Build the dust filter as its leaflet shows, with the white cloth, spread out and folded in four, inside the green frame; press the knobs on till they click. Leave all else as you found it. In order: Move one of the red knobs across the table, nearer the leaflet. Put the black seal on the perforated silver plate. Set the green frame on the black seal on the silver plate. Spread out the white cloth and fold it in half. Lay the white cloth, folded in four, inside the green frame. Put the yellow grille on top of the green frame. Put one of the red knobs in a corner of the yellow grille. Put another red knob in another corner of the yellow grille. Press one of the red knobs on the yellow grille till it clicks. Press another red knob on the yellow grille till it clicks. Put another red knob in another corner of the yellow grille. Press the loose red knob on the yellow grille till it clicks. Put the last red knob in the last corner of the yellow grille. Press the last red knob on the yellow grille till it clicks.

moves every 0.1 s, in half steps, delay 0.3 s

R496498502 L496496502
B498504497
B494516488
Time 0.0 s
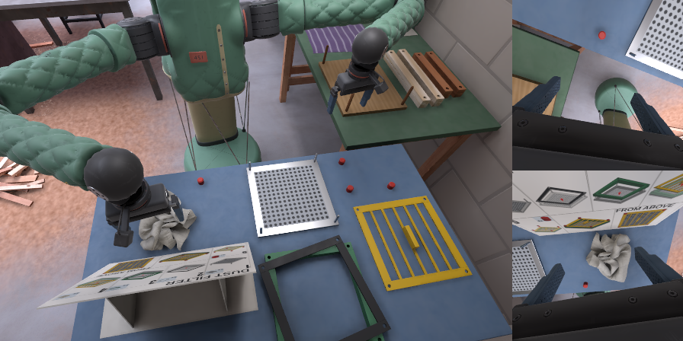C556 R442646307500600500405500470110e331607367 L574653413500600500405500470110e640618518

B490530477
L505498507 B486541469
B485544467
B486541469
B489532476
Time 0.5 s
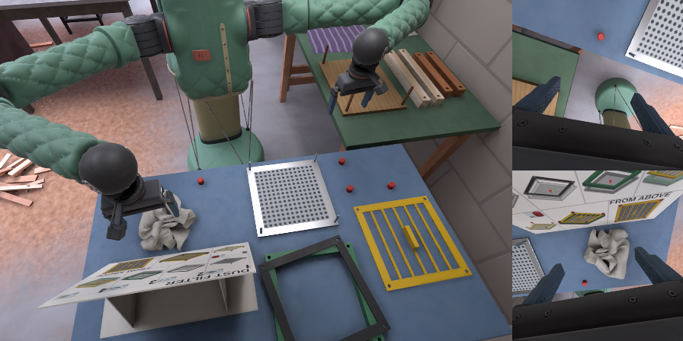C556 R438646313500600500403500475110e331607375 L575652411500600500403500475110e646618515

B493519486
hold
hold
hold
hold
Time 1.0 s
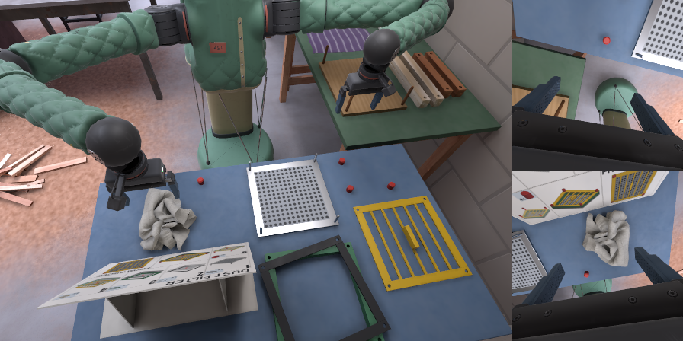C556 R436645324500600500402500483110e333608398 L581653411500600500402500483110e660617506

hold
hold
hold
hold
hold
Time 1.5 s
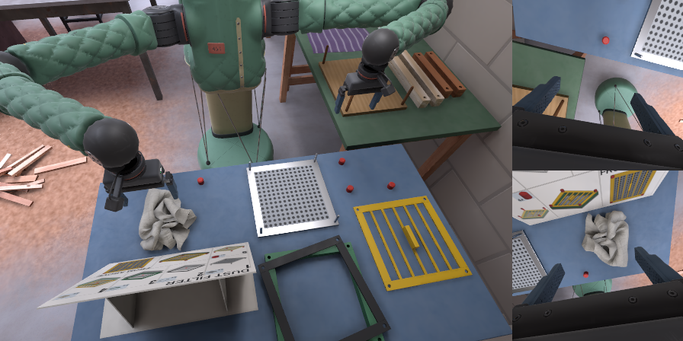C556 R436645324500600500402500483110e334607398 L581653411500600500402500483110e660618507

hold
R503508516500500500460 L498500486500500500460
R507520532500500500460 L497504462500498500460
R513540551500500500460 L493510433500496500460
R518554568500500500460 L491514408500496500462
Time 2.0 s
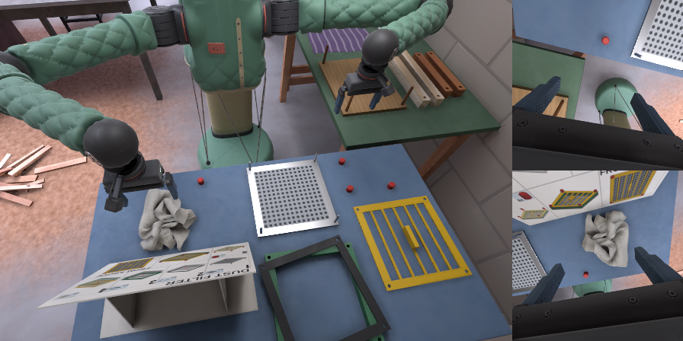C556 R435646324500600500401500483110e334608398 L580653411500600500402500483110e660618507

R520562578e488524503 L490518395499496498500e473484405
R524564581e490522502 L492518393497496499500e468484405
R522564584e494526500 L492518395497496499500e467488406
R523564586e495528498 L492518393498496501500e464496405
R524562581e498528496 L492518393500494500500e461498403
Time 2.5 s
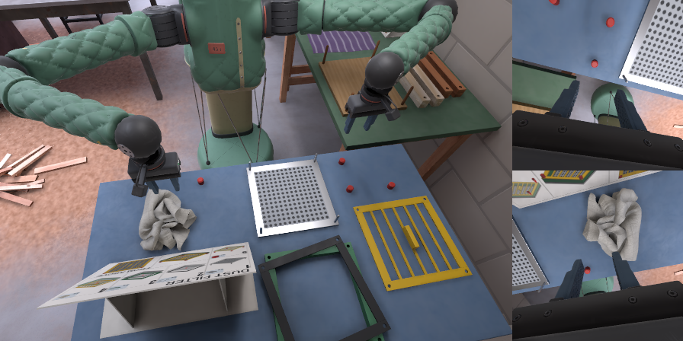C556 R440659339499600500402499483045e330612399 L579657389500600501402500480055e656615492

R524562581e501528493 L492518393e456496406
R524564581e505530491 L493518392497496499500e451496406
R521556576e507526491 L492516395497494499500
R517542560 L492516395
R512530543 L493518392497496499500
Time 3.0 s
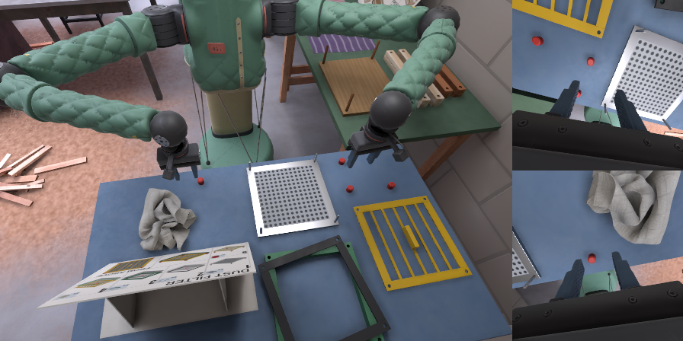C556 R447677361499600500401499483045e327618400 L578663361499600501403500476055e647613469

R505514522 L493518392497496499500
L493518392499494498500e431510408
L492516395e425506410
L492516393497496499500e420514408
L493518392497494499500e413522409
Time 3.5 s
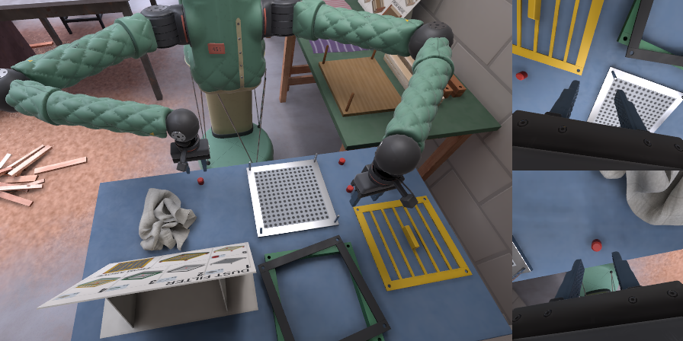C556 R450685372499600500402499483045e328622399 L576668332500600501404500472055e634614448

L495518391e405524408
R501498502 L495516396498496501500e398528408
L494514403497496499500e393530413
L495510422497496499500e402526427
L497508451
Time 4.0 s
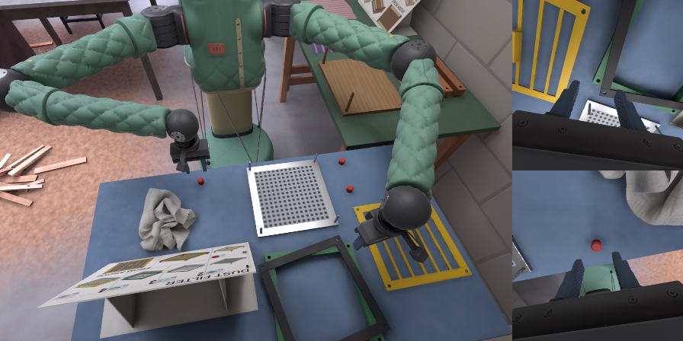C556 R450685372500600500402500483045e327622399 L574674304500600501405500468055e615616427

L501498478
L502496495
hold
hold
hold
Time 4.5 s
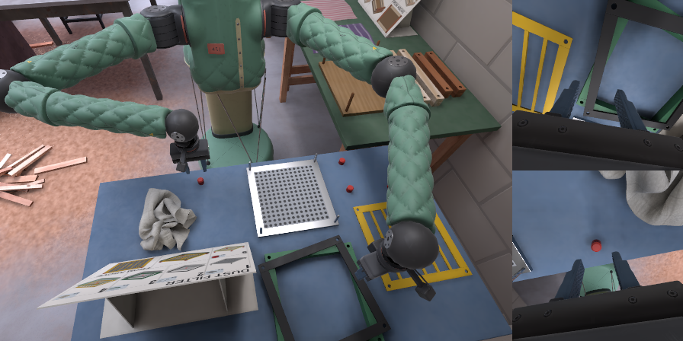C556 R450685372500600500402500483045e328621399 L573677289500600500406500466055e599619414

hold
R502496504 L502496504
hold
L502494506
hold
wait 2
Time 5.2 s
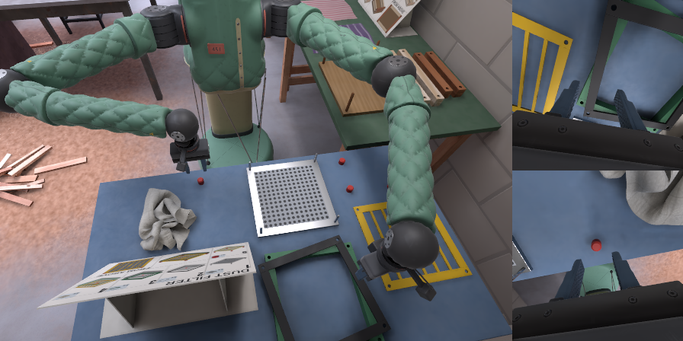C556 R450685372500600500401500483045e327621399 L573676289500600500406500466055e599619414

R501510502 L499514503
R503524501 L499532503
R503544501499500498500 L501558502
R503556501 L500572500
R501558502e511530489 L501574502500498500500e476548484
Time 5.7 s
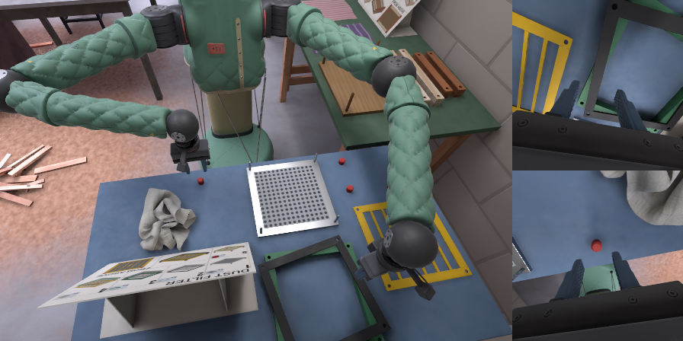C556 R450687372500600500402500483045e328622399 L573678289500600500406500466055e599620414

R503548501e513522490 L499560503e474536480
R501532502 L502538504
R502518504 L500520504
R499508503 L502508504
hold
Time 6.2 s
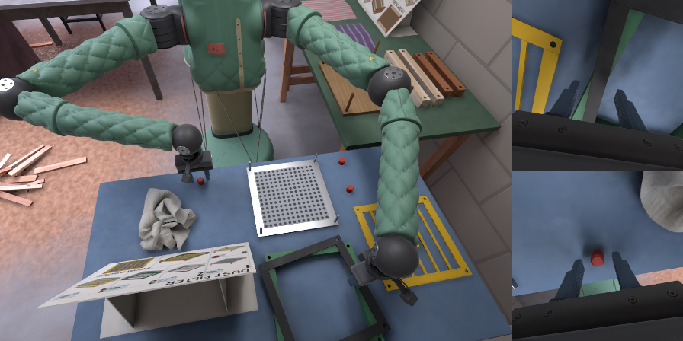C556 R451701372500600500402500483045e328628398 L573696288500600500406500465055e599628413

L501498502
R503496501500500500460 L499496503500500500460
R503496501500500500460 L499496503500500500460
R501496502500500500460 L502496504500500500460
R499496503500500500468 L502498504500500500460
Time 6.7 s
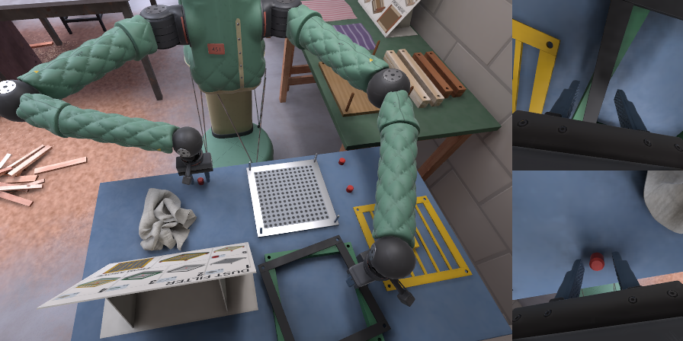C556 R451703372501600500402501483045e328629398 L573698288500600500406500465055e599629413

L501498502500500500476
hold
hold
hold
hold
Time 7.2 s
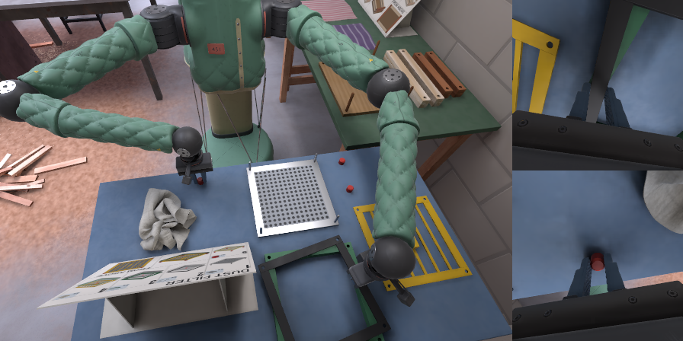C556 R451703372501600500402501483021e328629398 L573698288500600500406500465023e599629413

hold
R502480504 L502488504
R502458504 L502472504
R501426502 L500444504
R496408502e505462502 L498422512
R477414497 L493426535499504503500e514476512
R454434489 L491444560499506503500e538476527
R426464479 L487470586499506503500e559488542
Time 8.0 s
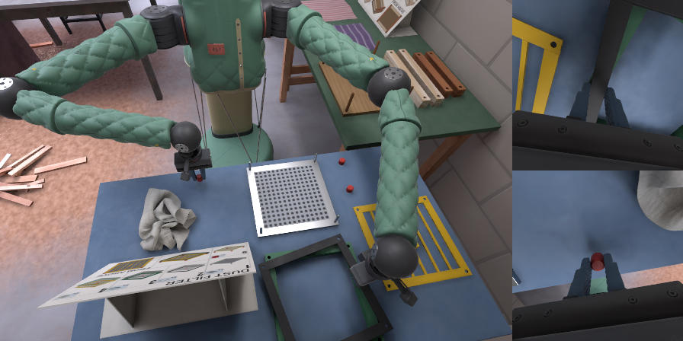C556 R451695372501600500402501483021e327626399 L573693288501600501406501465023e599627414

R406488473 L481492604501508502500e566496553
R393498467 L479502613501510502500
R394498469 L479498613501508502500
R394498469 L481500614501508502500e558506556
R396498470 L481500614502508504500e550502551
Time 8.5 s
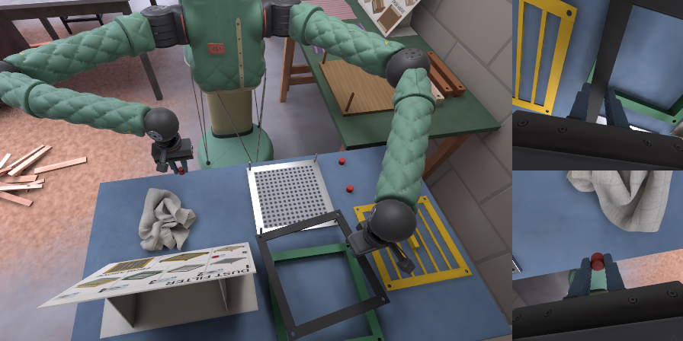C556 R436681368501600500402501483021e316621409 L570682305501600500405501470023e614619425

R395498468 L481502614502510504500e549506553
R398500469 L480502613501510502500e543508551
R399502471 L480502613501508502500e542510552
R408508474 L480504606501506502500e535508546
R433526481 L484508591e526510537
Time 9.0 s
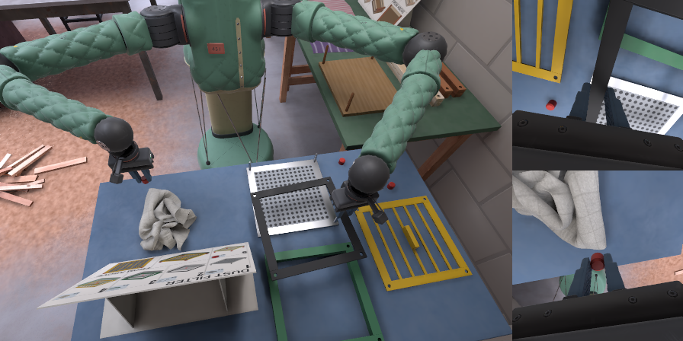C556 R408681359501600500402501483021e300625426 L565682334500600499403500478023e631618443

R458548487 L488514579503504501500e521512530
R475562493 L492514558e515514520
R485562495 L493508535e508510509
R491552499 L497504519e503508501
R496534500 Le498506494
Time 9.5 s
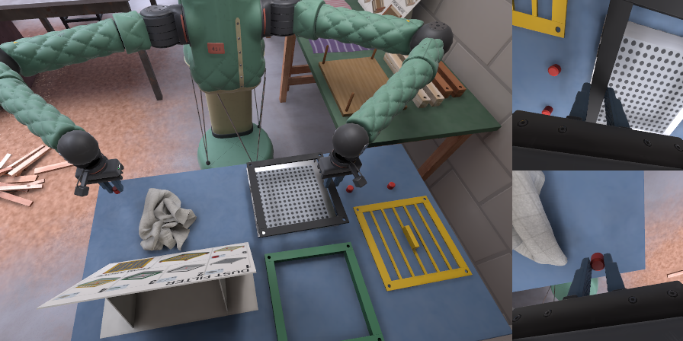C556 R387688353501600500402501483021e292629437 L560684360501600500401501483023e641619457

R498514501 L501496502499500503500
hold
R502496504
hold
hold
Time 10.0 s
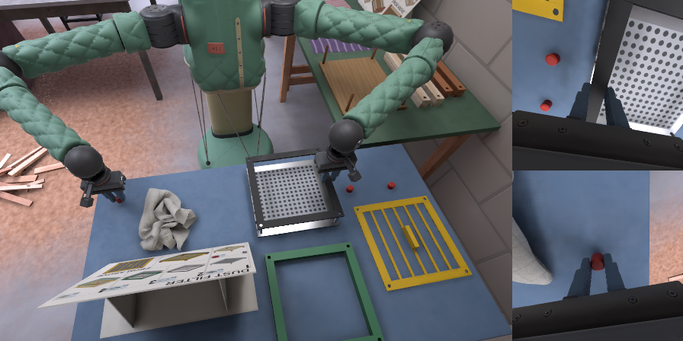C556 R385700352501600500402501483021e292632438 L559686364501600500401501484023e643620459

hold
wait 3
R501498502 L502502504
R501502502 L503506503502500504500
R501506502 L503512503
R503508501 L503518501
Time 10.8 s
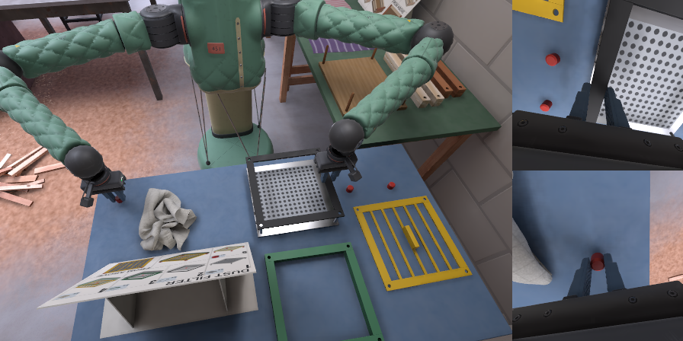C556 R385700352501600500402501483021e292632438 L559686364500600500401500484023e643620459

R503508501 L501526502
R501506502 L501532502
L501540502e495518489
R502498504 L501546502e495518489
L501538502
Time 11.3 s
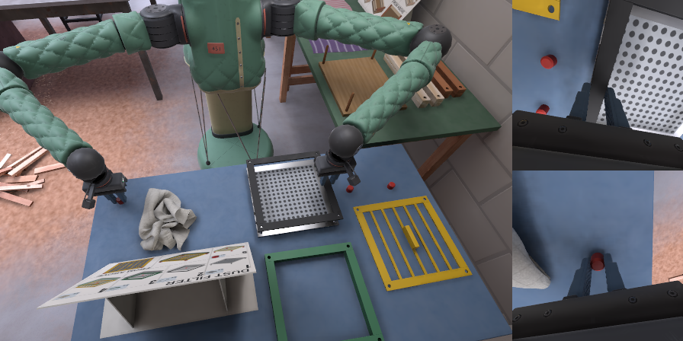C556 R385702352501600500402501483021e292632437 L560692364499600501401500484023e643622459

L502526504
hold
L499500503
hold
L501498502
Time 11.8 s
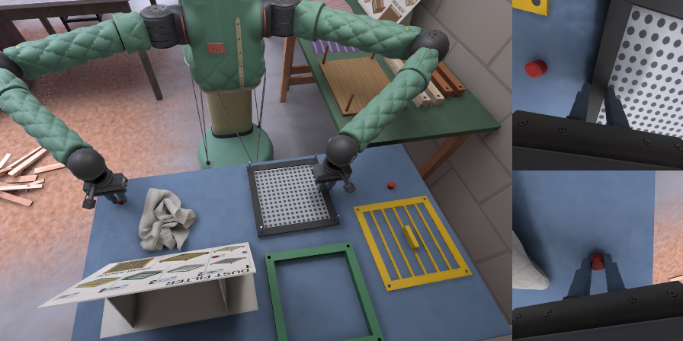C556 R385703352501600500402501483021e292633437 L560702364499600501401500484023e643626458

hold
hold
R501496502498500501515 L501498502500500500515
hold
R501496502500500500500
hold
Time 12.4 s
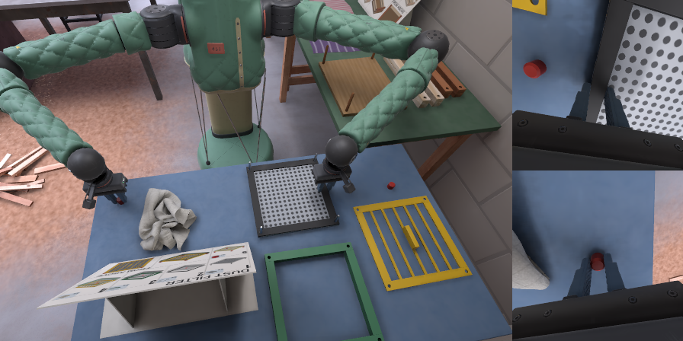C556 R385703352501600500402501483021e292633437 L560702364499600501401499484023e643626458

R503488501 L502488504
R501470502 L502470504
R502440504 L503440501
R502410504 L502412499498498501500e494468496
R507402495498492496494 L497408488500488500517e487464486
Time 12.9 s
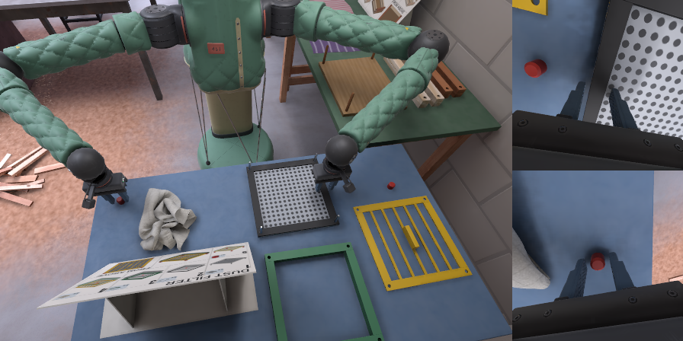C556 R385702352501600500402501483036e292633437 L560700364499600501401500484038e643626458

R513414484495480489500 L489428468500472500500e474472465
R523438466493466479500 L480462443500456500500e461484445
R530458453490454472500 L477484425500440500500e451490432
R535470448488446466500 L473496416500432500500e444496424
R536470448486442462500 L470498413500430500500e439498422
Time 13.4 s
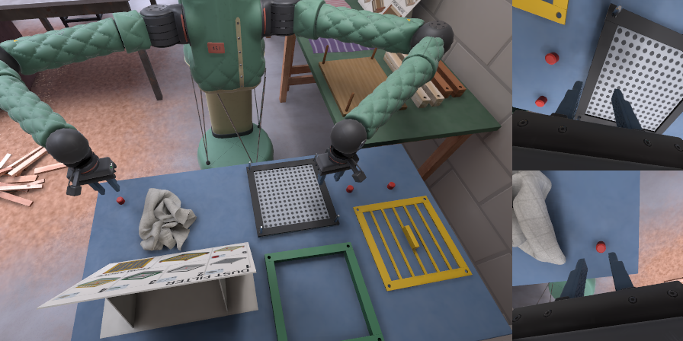C556 R387680348509600497405508469030e292628438 L557681357499600500406499466055e639618454

R537470449487442464500 L471498417500430500500e438500426
R538468451487442464500 L471496417499430498500e434502426
R537470454487442464500 L473498416499430498500e430502427
R534470453486442462500 L470500415498430501500e426504427
R534470453486442462500 L471498417498432501500e425504432
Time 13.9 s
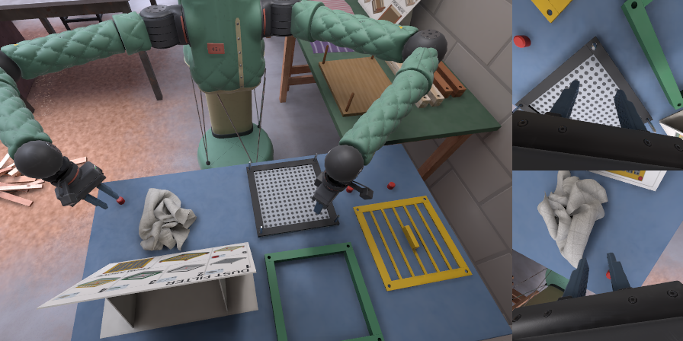C556 R395674335538593499434526430030e294629435 L551681337499600501439500420055e628616440

R533468455486444462500 L474498418499432498500
R533468455485444465500 L478498429499440498500
R531468456485442465500e568520419 L483500449497456499500
R533466455487440464500 L489498470498472501500
R530466459487442464500 L498496490
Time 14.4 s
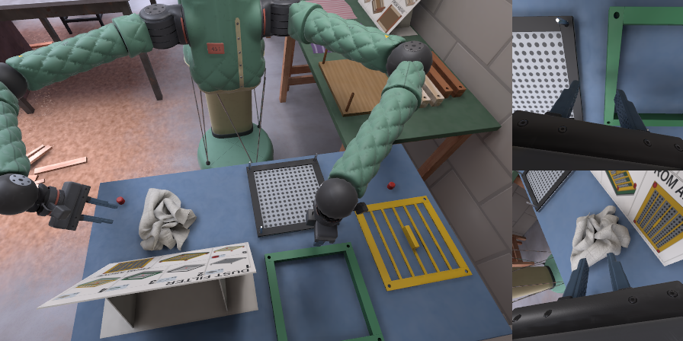C556 R404667323563576516488530405030e302633423 L543681314500600501497501400055e611615424

R529468460487442464500
R526470459487444464500 L502496504
R524472464489452468500e607514420
R518482475491464478500
R510484487495478487500
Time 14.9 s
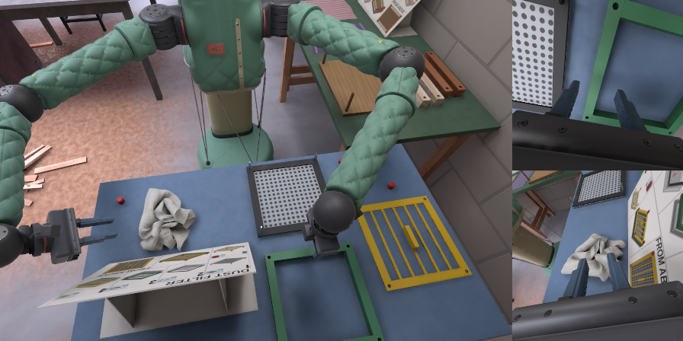C556 R411659310569557545546513412030e320638404 L541681308499600501515501401055e604615419

R504492498498490494500
hold
hold
hold
hold
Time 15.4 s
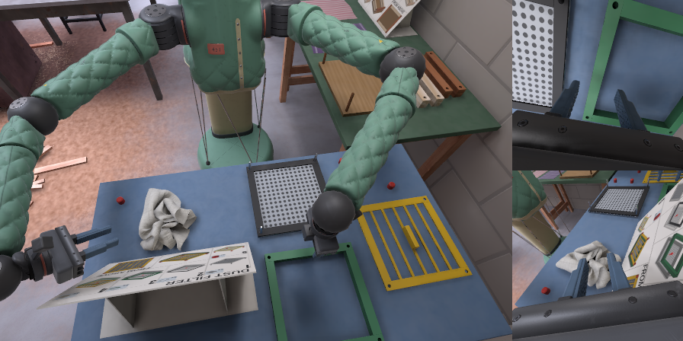C556 R414656305565550558566500425030e335640393 L540682308499600500514501401055e604615419

L501512502
L501530502
L501558502e481534482
L501574502499500498500
L502572504
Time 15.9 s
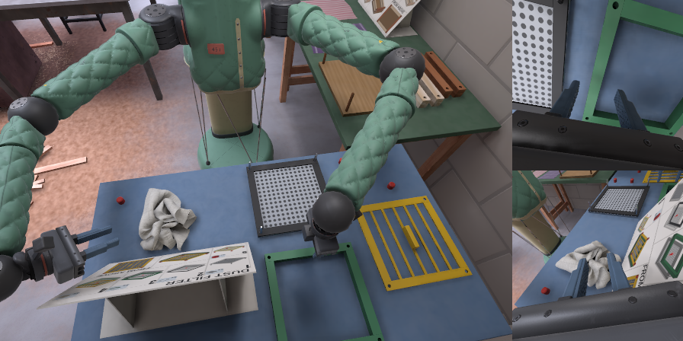C556 R414656305565550557566500425030e335640393 L541683308499600500514501401055e604616419

L502558504
L503538503
L501522502
L501508502
hold
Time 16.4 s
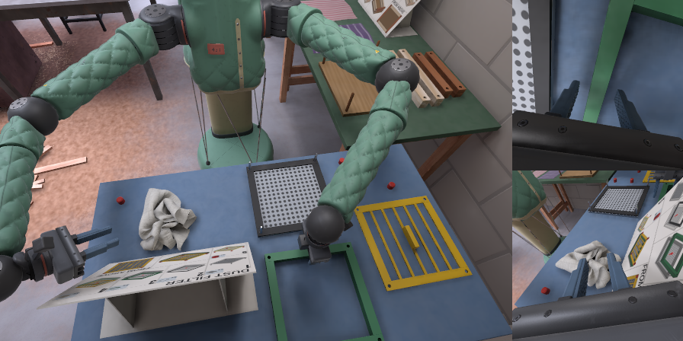C556 R414656305565550557566500425030e335640393 L540701308500600500514500401055e604623417

hold
L502498504498500501460
L502498504498500501460
L503496503500500500460
L501496502500500500460
L501496502500500500472
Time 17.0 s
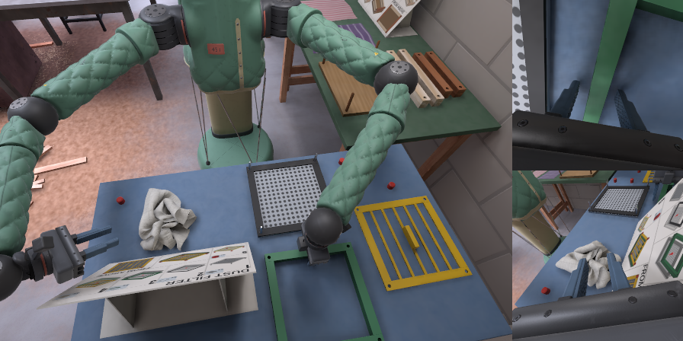C556 R414656305565550557566500425030e335640393 L540703308500600500514500401055e604625417

hold
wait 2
L501486502
L501472502e482494488
L501442502e486482493
L502412504e490468498
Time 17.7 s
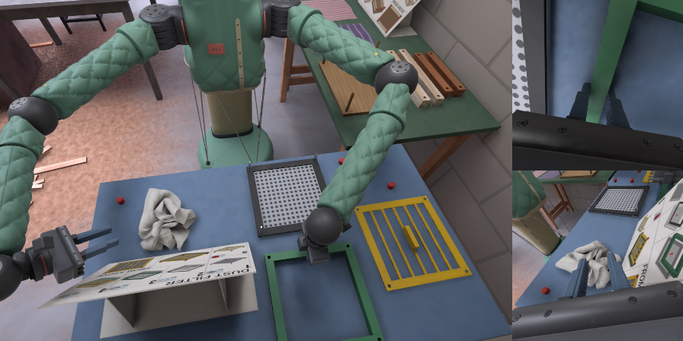C556 R414656305565550557566500425030e335640393 L540702308500600501514501401024e604625417

L499400513e497466503
L496410528e503470507
L489442557e521482519
L484472585e537490530
L484492605498500501500e543496534
